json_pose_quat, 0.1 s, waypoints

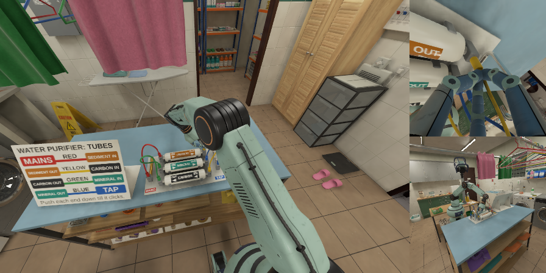R 544 103 95, -8 -49 -87, 4 -87 49, 0, tips 0 1 145, 5 10 148, -9 5 148. Base. Head -12 46. Camera 49 194 687, 68 -14 -72, -20 -98 0
{"arm": {"position": [0.544, 0.103, 0.095], "rotation": [0.254, 0.966, 0.011, -0.042], "gripper": 0.000, "thumb": [0.000, 0.001, 0.145], "index": [0.005, 0.010, 0.148], "middle": [-0.009, 0.005, 0.148]}, "base": [0.000, 0.000, 0.000], "head": [-0.201, 0.800]}

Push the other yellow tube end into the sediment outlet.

{"arm": {"position": [0.543, 0.102, 0.103], "rotation": [0.250, 0.967, 0.011, -0.044], "thumb": [0.000, 0.008, 0.142], "index": [-0.007, -0.004, 0.139], "middle": [0.005, -0.003, 0.139]}, "base": [0.000, -0.001, 0.000], "head": [-0.197, 0.800]}
